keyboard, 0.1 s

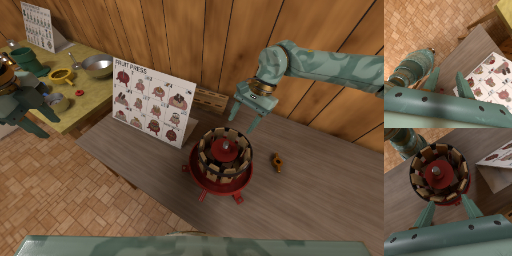R 163 403 325, -26 94 -23, -67 -1 74, 64. L -364 308 240, -1 100 1, 2 -1 100, 40. Base. Camera 629, 0 80 60, 100 0 0

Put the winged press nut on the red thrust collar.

R> d21 f14 w2 i1 q3 l1
